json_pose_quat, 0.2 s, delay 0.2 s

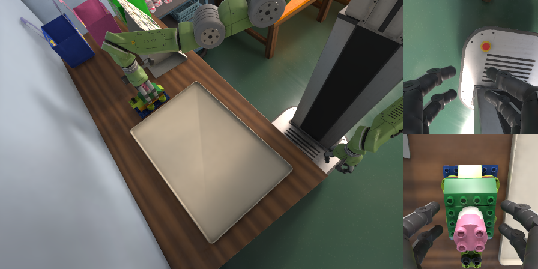R 565 -526 829, 1 0 -100, 0 100 0, 81, tips 19 -49 147, 18 48 147, -18 49 146, -18 -49 147. L 125 191 559, 0 0 -100, 11 -99 0, 40, tips 18 28 146, 18 -28 146, -18 -28 146, -18 28 146. Base. Camera 640 134 1516, -16 -43 -89, -76 62 -17
{"right": {"position": [0.565, -0.526, 0.829], "rotation": [0.003, 0.001, 1.000, -0.001], "gripper": 0.081, "thumb": [0.019, -0.049, 0.147], "index": [0.018, 0.048, 0.147], "middle": [-0.018, 0.049, 0.146], "ring": [-0.018, -0.049, 0.147]}, "left": {"position": [0.125, 0.191, 0.559], "rotation": [0.000, 0.998, 0.055, -0.001], "gripper": 0.040, "thumb": [0.018, 0.028, 0.146], "index": [0.018, -0.028, 0.146], "middle": [-0.018, -0.028, 0.146], "ring": [-0.018, 0.028, 0.146]}, "base": [0.000, 0.000, 0.000]}

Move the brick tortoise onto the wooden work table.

{"right": {"position": [0.559, -0.521, 0.893], "rotation": [0.002, 0.001, 1.000, 0.000], "gripper": 0.082, "thumb": [0.019, -0.050, 0.147]}, "left": {"position": [0.125, 0.191, 0.560], "rotation": [0.001, 0.998, 0.055, -0.001]}}
